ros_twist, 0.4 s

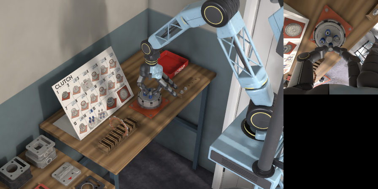R 633 48 114, 0 0 -100, -84 -54 0, 14, tips 0 -20 176, 30 125 157, 0 18 178, -30 125 157. Base. Camera -359 1367 1486, 48 -60 -65, -78 -63 1

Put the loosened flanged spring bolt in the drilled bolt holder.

twist: {linear: {x: 0.000, y: 0.000, z: 0.000}, angular: {x: 0.00, y: 0.00, z: 0.00}}
gripper: {position: 0.006}
thumb: {thumb_x: 0.000, thumb_y: 0.010, thumb_z: 0.000}
index: {index_x: 0.000, index_y: 0.000, index_z: 0.000}
middle: {middle_x: 0.000, middle_y: -0.007, middle_z: 0.000}
ring: {ring_x: 0.000, ring_y: 0.000, ring_z: 0.000}
cmd_vel: {linear: {x: 0.000, y: 0.000}, angular: {z: 0.000}}
